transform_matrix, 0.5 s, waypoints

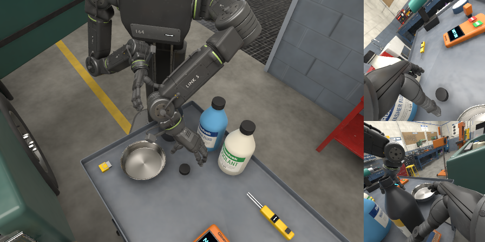R 375 37 957, 39 73 -56, 88 -47 0, 81, tips 13 -24 95, 18 103 95, 3 104 96, -11 104 93, -24 99 76. L 576 178 919, 0 0 -100, -28 -96 0, 81, tips 13 10 103, 18 -89 104, 3 -89 105, -11 -90 102, -24 -87 86. Camera 957 163 1544, -64 -2 -77, -11 99 7
right matrix: 0.261 0.882 0.393 0.375 0.490 -0.472 0.733 0.037 0.832 0.002 -0.555 0.957; gripper: 0.081; thumb: 0.013 -0.024 0.095; index: 0.018 0.103 0.095; middle: 0.003 0.104 0.096; ring: -0.011 0.104 0.093; little: -0.024 0.099 0.076
left matrix: 0.961 -0.276 0.000 0.576 -0.276 -0.961 0.002 0.178 -0.001 -0.002 -1.000 0.919; gripper: 0.081; thumb: 0.013 0.010 0.103; index: 0.018 -0.089 0.104; middle: 0.003 -0.089 0.105; ring: -0.011 -0.090 0.102; little: -0.024 -0.087 0.086

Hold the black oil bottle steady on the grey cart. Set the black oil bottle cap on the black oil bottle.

right matrix: 0.262 0.886 0.384 0.400 0.497 -0.464 0.733 0.085 0.827 -0.001 -0.562 0.960; little: -0.024 0.100 0.076
left matrix: 0.961 -0.277 -0.001 0.573 -0.277 -0.961 0.002 0.178 -0.001 -0.002 -1.000 0.867; gripper: 0.060; thumb: 0.013 -0.004 0.105; index: 0.018 -0.075 0.106; middle: 0.003 -0.075 0.105; ring: -0.010 -0.075 0.102; little: -0.024 -0.079 0.090
